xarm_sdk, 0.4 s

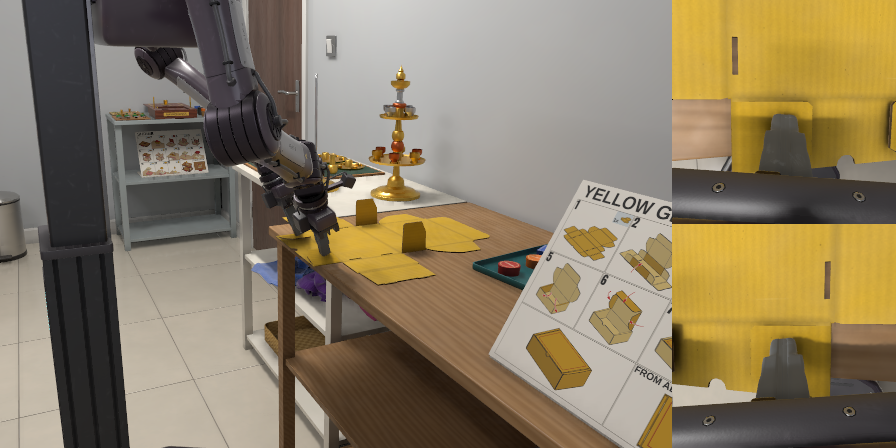R 385 5 24, 33 24 -91, 8 -97 -22, 0. L 386 155 25, 33 -24 -91, -8 -97 23, 0. Base. Camera -160 -1137 456, 43 86 -28, 90 -44 2
right.set_servo_cartesian([384.7, 5.4, 23.8, -166.2, -20.0, -0.3])
right.set_gripper_position(0)
left.set_servo_cartesian([385.8, 154.9, 24.6, 165.9, -19.7, -0.1])
left.set_gripper_position(0)
base.move(0.0, 0.0, 0.0)

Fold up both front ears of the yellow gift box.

right.set_servo_cartesian([389.8, -0.3, 79.6, -169.3, -20.1, -0.3])
right.set_gripper_position(309)
left.set_servo_cartesian([385.9, 163.3, 64.7, 167.1, -20.0, -0.4])
left.set_gripper_position(263)
base.move(-0.1, 0.0, 0.0)
